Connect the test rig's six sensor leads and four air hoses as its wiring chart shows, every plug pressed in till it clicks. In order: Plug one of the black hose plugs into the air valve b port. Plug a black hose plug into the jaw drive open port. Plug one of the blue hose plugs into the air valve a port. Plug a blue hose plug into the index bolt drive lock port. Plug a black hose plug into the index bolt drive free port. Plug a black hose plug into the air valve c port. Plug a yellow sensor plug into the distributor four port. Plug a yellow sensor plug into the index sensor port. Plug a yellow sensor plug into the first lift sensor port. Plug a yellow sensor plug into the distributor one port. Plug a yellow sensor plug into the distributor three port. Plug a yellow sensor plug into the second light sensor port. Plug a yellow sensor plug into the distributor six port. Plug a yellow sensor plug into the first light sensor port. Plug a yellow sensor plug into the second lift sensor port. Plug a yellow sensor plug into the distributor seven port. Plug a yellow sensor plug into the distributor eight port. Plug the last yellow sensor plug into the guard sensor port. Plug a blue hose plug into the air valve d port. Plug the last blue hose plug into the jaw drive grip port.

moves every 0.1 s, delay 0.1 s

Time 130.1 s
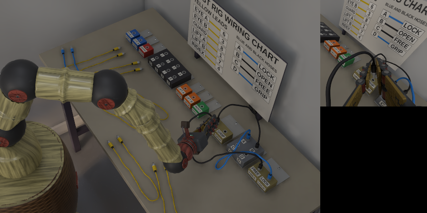C551 R548840507555526580579454461013e461729451

R525506490518518512500
R526506489517516511500
R526506488516515509500
R525506487514513507500
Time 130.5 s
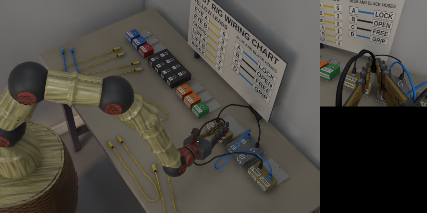C551 R559844502570518570572482433013e465737452

R524506488510510505500
R520509489505506503500
R515511491
R508510495
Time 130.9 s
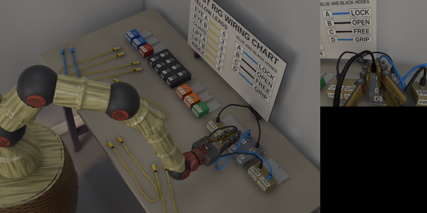C551 R570848497578513561562498422013e469744453

R502508498
R499504500
hold
Re497509500
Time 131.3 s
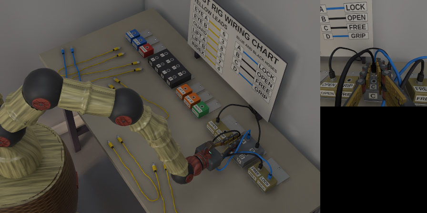C551 R572852495578513561561498421013e470749452

hold
hold
R500501499
R500505500501500499500
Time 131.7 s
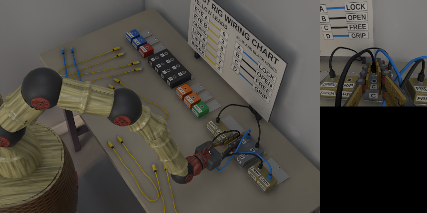C551 R572852496578513561562498421013e470749452

R499506500
R499504500
R499502499500501500500
R499502499
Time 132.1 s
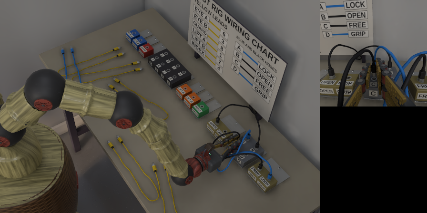C551 R572855496578512561562499421013e470752452

R498504499500500500500
R499505500
R498508499
R498511499
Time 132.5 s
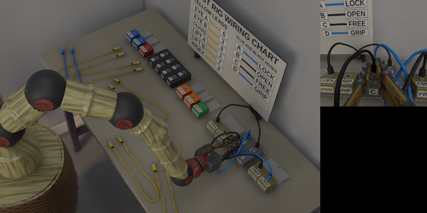C551 R572856496579512561561499421013e471754452

R498514498
R497515498
hold
hold
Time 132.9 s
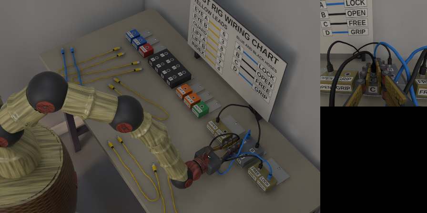C551 R572859495578511561562498421013e472758452

R498503499
R498497500
R498496500
hold
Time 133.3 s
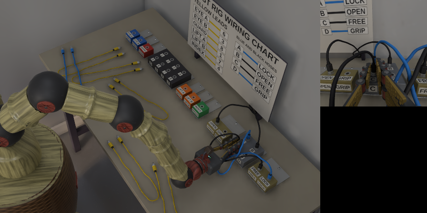C551 R572859496579512561561498421013e471756452

hold
hold
R498496499500500500512
hold
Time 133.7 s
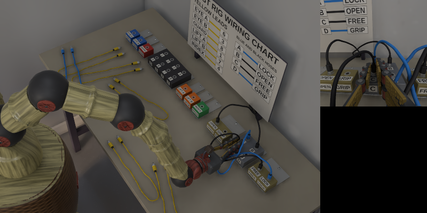C551 R572859496579513560561498421013e471755452

hold
hold
hold
hold
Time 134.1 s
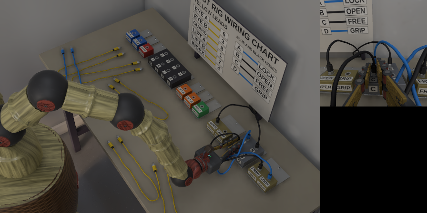C551 R572858496579513560561498421019e471754452

R499499498
R490497492
R479492484e492495490
R469483476
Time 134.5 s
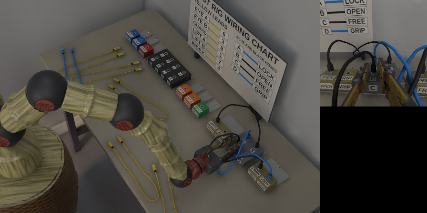C551 R571858494579513560561499421025e470754452

R464474471499499499500
R464463472495498497500
R467453475491497495508
R470448480487494494500
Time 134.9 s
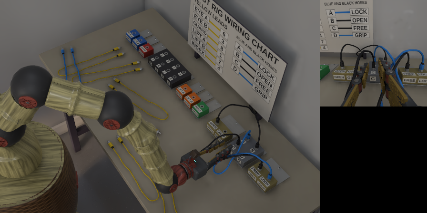C551 R556848483578514560561495421025e462741444

R470451486484492493500
R469464500482489492500
R466481516482485491500
R467496528482482491500
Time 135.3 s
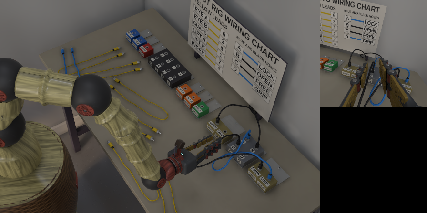C551 R543829478574521564567472431033e449719440

R469504534482480490500
R470506535482480490500
R471505533483479489500
R472505531483478489500
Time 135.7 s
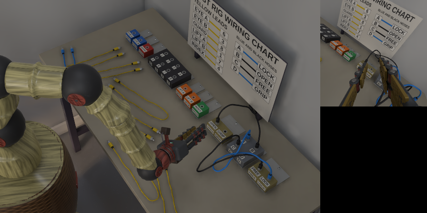C551 R530830491559530575576448461033e445714444

R474505529484478489500
R475504527485477489500
R476504526485476488500
R478503525486476488500
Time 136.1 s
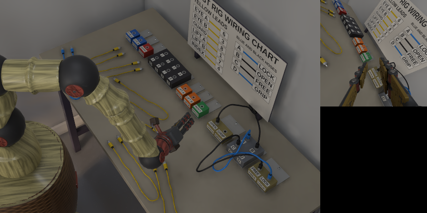C551 R519833504540541582572431499033e443712448

R478503525487476488500
R479503524488476487500
R479504523488476487500
R480503522489476487500
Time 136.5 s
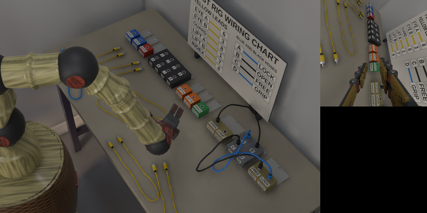C551 R511835515520552583552423536033e442709454

R480503521490475488500
R481503521491475488500
R481503520491475487500
R481502520492475487500
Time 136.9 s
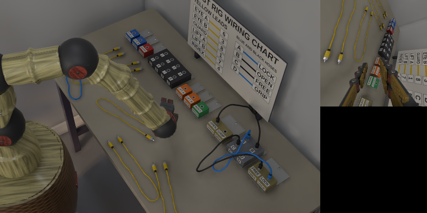C551 R503837524501563578520424562033e442708461

R482501520493474487500
R482503520493474488500
R482503520494474488500
R483502520495474487500
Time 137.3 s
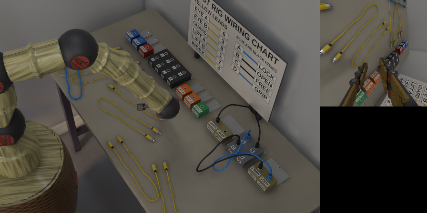C551 R495839533486573567480432570033e441707469

R482502520495474487500
R482502521496474488500
R482502521496474488500
R483502521497474488500
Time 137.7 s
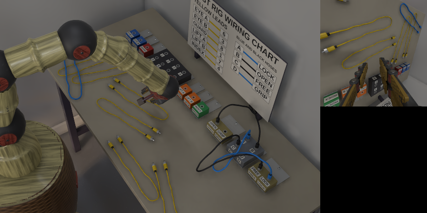C551 R488841543477581554443444560033e439707477

R483502521497474488500
R482503521497473489500
R482502522498473489500
R481503523499473489500
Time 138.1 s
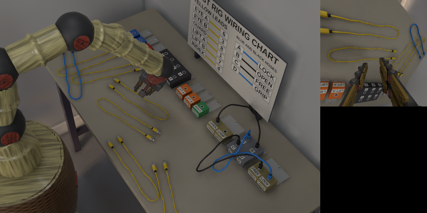C551 R481843552473588539416459534033e437708486

R481503524499474489500
R480503524499474489500
R480503525499473489500
R479504526500473490500
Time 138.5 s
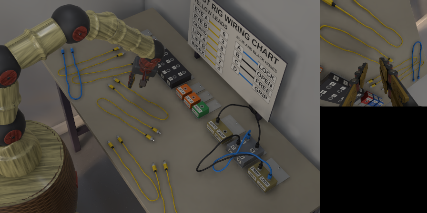C551 R474845563474593526403474498033e432709495

R478505527500473490500
R476506528500473490500
R476506530500474491500
R474509530501475492500
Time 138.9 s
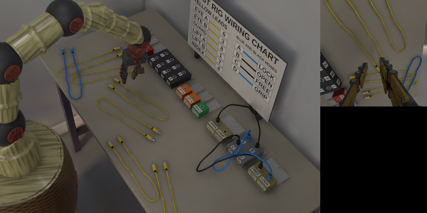C551 R465848575480597516409488460033e427711505

R475511530501476492500
R479516524501480493500
R485520518501485494500
R491521508501490496500
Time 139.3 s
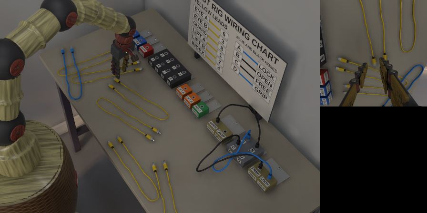C551 R455854588487599510428497431033e421716515

R497516502501494498500
R500508498
R500501498
hold
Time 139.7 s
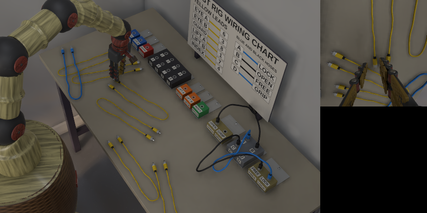C551 R453862591489599509436500423033e421721518

hold
R499503497
R499508496500499499500
R498512496
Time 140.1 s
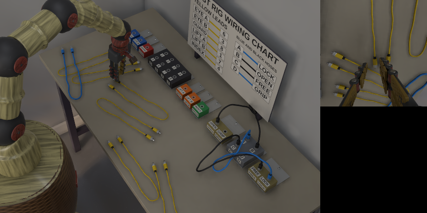C551 R453862590489599509435500424033e421721518

R498512497
R499512497
R500510498
R499506499
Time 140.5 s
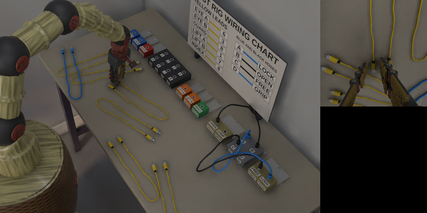C551 R453868589490599509436500423033e421724520

R499503499
R499501498
hold
R499501498500500500467
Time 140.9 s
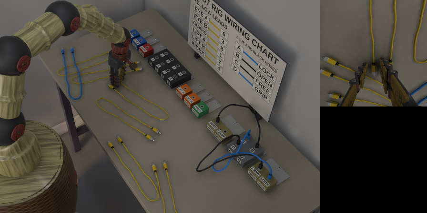C551 R453870589490599509436501423033e422726520

hold
hold
hold
R500501500
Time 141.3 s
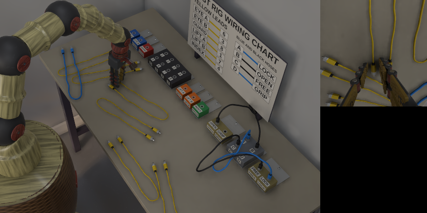C551 R453870589490599508436500423028e422726521

hold
hold
hold
R499499499
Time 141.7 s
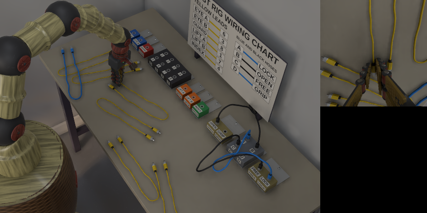C551 R453870589490599508436500423013e422726521

R499495499
R499491499
R499485498
R499482498
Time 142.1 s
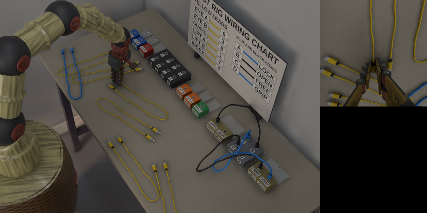C551 R453869590490599509436500423013e422725520

R499482499
R499487499
R499492499
hold
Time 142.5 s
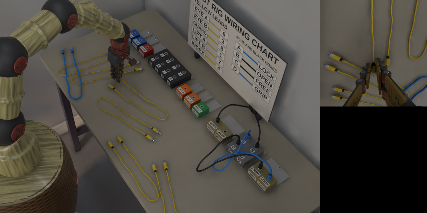C551 R453863589490599509436501423013e420721518

hold
hold
R506488500497498498500
R514478501494496496500
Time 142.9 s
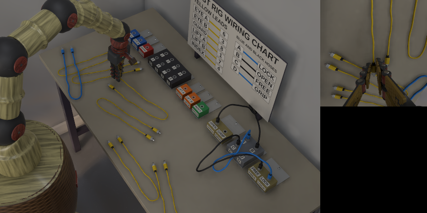C551 R453862589490599508436500423013e420720518

R524472504489493493500
R530474505485490490500
R534476506483488486500
R533480506482487482500
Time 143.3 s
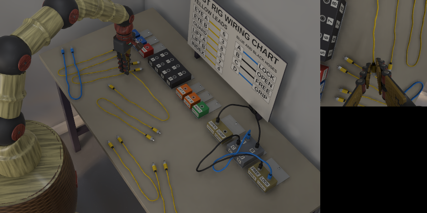C551 R464852591501600491446493416013e421720522

R531483505483485480500
R528485505485484478500
R526486503487484477500
R525487503490484476500
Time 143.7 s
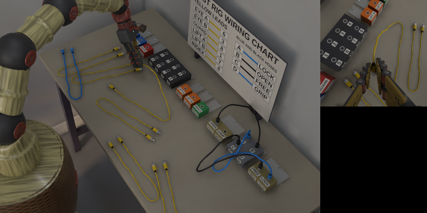C551 R477846594532590472461485409013e418725531

R524488502492483475500
R524489502494483475500
R524489502497483475500
R526491501499483475500
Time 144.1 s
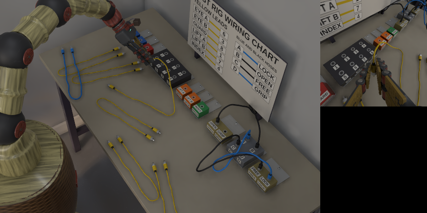C551 R488842595566570474478485404013e412729534

R527491500501482475500
R530492500503482475500
R533493500505482476500
R536495500506482478500
